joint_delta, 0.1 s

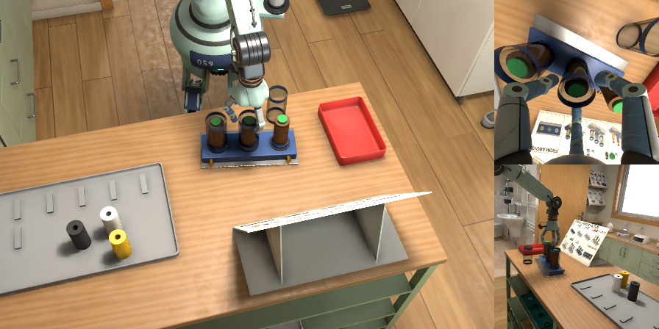R joints -20 21 91 -4 60 -72, 477 174 152, 0 0 -100, -8 100 0, 63, tips 0 -40 146, 35 20 147, -34 20 146. Torso joints 269. Base. Camera 1392 249 1276, -56 -5 -83, -10 99 1

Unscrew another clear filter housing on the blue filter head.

R501499502504497794501i500500500m500500500
